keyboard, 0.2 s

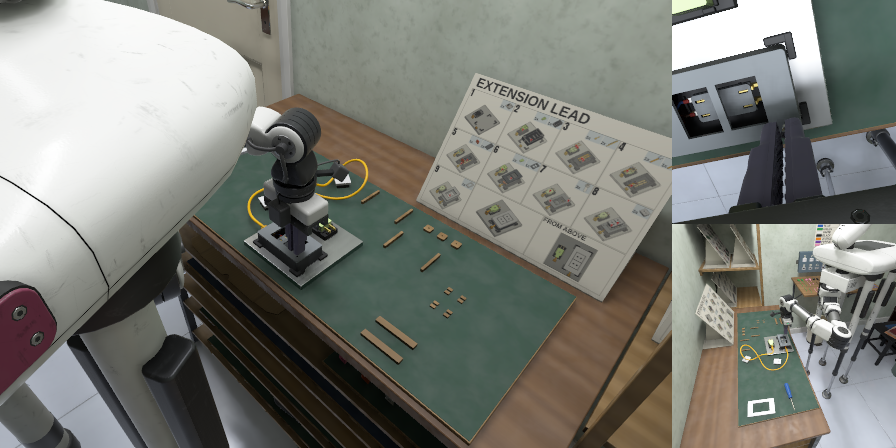R -58 557 588, -2 100 1, 71 2 -70, 4. Base. Camera 636, 2 65 76, 100 -2 0

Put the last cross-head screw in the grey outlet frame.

> f5 s1 x4
